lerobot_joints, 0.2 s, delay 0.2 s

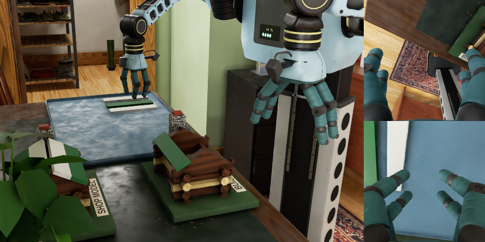R joints 67 123 -93 128 85 -64 -71, 230 -481 93, 0 0 -100, 23 97 0, 39, tips 19 -28 132, 19 27 131, -19 27 131, -19 -27 131. L joints 100 52 -90 92 -84 98 -50, 508 263 254, 0 0 -100, 0 -100 0, 112, tips 19 66 131, 19 -66 131, -19 -66 131, -19 66 131. Torso joints 696. Base. Camera 1165 617 527, -68 -64 -35, -69 72 1
{"right_j1.pos": 66.8, "right_j2.pos": 123.0, "right_j3.pos": -93.2, "right_j4.pos": 128.5, "right_j5.pos": 85.5, "right_j6.pos": -64.4, "right_j7.pos": -70.6, "right_grip.pos": 35, "right_thumb_x.pos": 18.6, "right_thumb_y.pos": -27.9, "right_thumb_z.pos": 131.7, "right_index_x.pos": 18.6, "right_index_y.pos": 27.3, "right_index_z.pos": 131.2, "right_middle_x.pos": -18.6, "right_middle_y.pos": 27.5, "right_middle_z.pos": 131.2, "right_ring_x.pos": -18.6, "right_ring_y.pos": -27.2, "right_ring_z.pos": 131.4, "left_j1.pos": 99.9, "left_j2.pos": 52.2, "left_j3.pos": -90.1, "left_j4.pos": 91.8, "left_j5.pos": -83.6, "left_j6.pos": 97.6, "left_j7.pos": -50.0, "left_grip.pos": 100, "left_thumb_x.pos": 18.6, "left_thumb_y.pos": 66.1, "left_thumb_z.pos": 131.0, "left_index_x.pos": 18.6, "left_index_y.pos": -66.1, "left_index_z.pos": 131.0, "left_middle_x.pos": -18.6, "left_middle_y.pos": -66.1, "left_middle_z.pos": 131.0, "left_ring_x.pos": -18.6, "left_ring_y.pos": 66.1, "left_ring_z.pos": 131.0, "t1.pos": 695.6, "forward.pos": 0.0, "left.pos": 0.0, "turn_left.pos": 0.0}

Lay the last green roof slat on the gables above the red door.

{"right_j1.pos": 67.8, "right_j2.pos": 126.1, "right_j3.pos": -101.8, "right_j4.pos": 114.3, "right_j5.pos": 90.1, "right_j6.pos": -57.5, "right_j7.pos": -79.6, "right_grip.pos": 38, "right_thumb_x.pos": 18.6, "right_thumb_y.pos": -29.3, "right_thumb_z.pos": 131.6, "right_index_x.pos": 18.6, "right_index_y.pos": 29.4, "right_index_z.pos": 131.1, "right_middle_x.pos": -18.6, "right_middle_y.pos": 29.6, "right_middle_z.pos": 131.1, "right_ring_x.pos": -18.6, "right_ring_y.pos": -29.4, "right_ring_z.pos": 131.3, "left_j1.pos": 99.8, "left_j2.pos": 52.2, "left_j3.pos": -90.1, "left_j4.pos": 91.8, "left_j5.pos": -83.6, "left_j6.pos": 97.5, "left_j7.pos": -50.0, "left_grip.pos": 100, "left_thumb_x.pos": 18.6, "left_thumb_y.pos": 66.1, "left_thumb_z.pos": 131.0, "left_index_x.pos": 18.6, "left_index_y.pos": -66.1, "left_index_z.pos": 131.0, "left_middle_x.pos": -18.6, "left_middle_y.pos": -66.1, "left_middle_z.pos": 131.0, "left_ring_x.pos": -18.6, "left_ring_y.pos": 66.1, "left_ring_z.pos": 131.0, "t1.pos": 696.4, "forward.pos": 0.0, "left.pos": 0.0, "turn_left.pos": 0.0}
